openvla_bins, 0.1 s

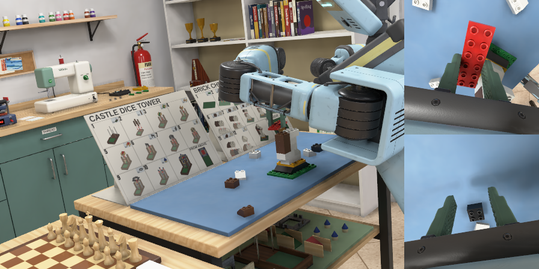R 438 -25 1729, 12 96 24, 73 8 -68, 48. L 241 -36 1588, 11 96 24, 87 2 -48, 31. Base. Camera 1328, -12 -97 -23

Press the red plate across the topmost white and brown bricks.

128 128 128 128 128 128 111 130 129 108 130 143 132 1 128 128 128
